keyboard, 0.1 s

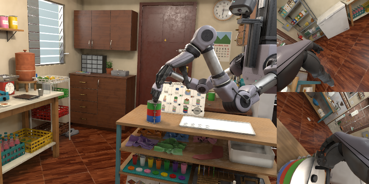R 148 389 1841, -26 97 4, -15 0 -99, 28, tips 15 25 124, 22 68 125, 5 68 125, -11 40 66, -27 38 59. L 144 143 972, 0 100 0, 100 0 1, 96, tips 15 12 123, 26 -105 124, 5 -106 125, -16 -106 122, -40 -102 103. Base. Camera 1357, 1 18 98, 100 -4 0

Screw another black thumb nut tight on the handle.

R> x11 index 0 -3 0 middle 0 -2 0
